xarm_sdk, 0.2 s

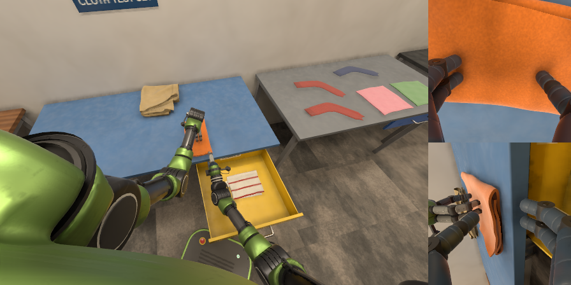R 521 203 822, 75 50 -42, -35 -24 -91, 49, tips 0 -34 145, 12 33 146, -12 33 146. L 659 343 828, 0 0 -100, 83 56 0, 90, tips 0 54 145, 12 -53 147, -12 -53 147. Base. Head 20 55. Camera 101 26 1633, 54 20 -82, 34 -94 0
right.set_servo_cartesian([521.1, 202.8, 821.7, -115.0, -0.1, -56.2])
right.set_gripper_position(332)
right.move_thumb(0.0, -33.8, 145.2)
right.move_index(11.5, 32.5, 146.2)
right.move_middle(-11.5, 32.7, 146.3)
left.set_servo_cartesian([659.4, 342.6, 828.2, 179.9, 0.1, 124.1])
left.set_gripper_position(604)
left.move_thumb(0.0, 53.9, 145.4)
left.move_index(11.5, -52.8, 146.6)
left.move_middle(-11.5, -52.7, 146.6)
base.move(0.0, 0.0, 0.0)
head.move(20.0, 54.9)

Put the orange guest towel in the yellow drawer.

right.set_gripper_position(335)
right.move_thumb(0.0, -34.0, 145.3)
right.move_index(11.5, 32.4, 146.2)
right.move_middle(-11.5, 33.0, 146.3)
left.set_servo_cartesian([659.0, 332.3, 826.1, 180.0, 0.1, 124.6])
left.set_gripper_position(607)
left.move_index(11.5, -52.6, 146.6)
left.move_middle(-11.5, -53.0, 146.5)
base.move(-0.1, -0.1, 0.0)
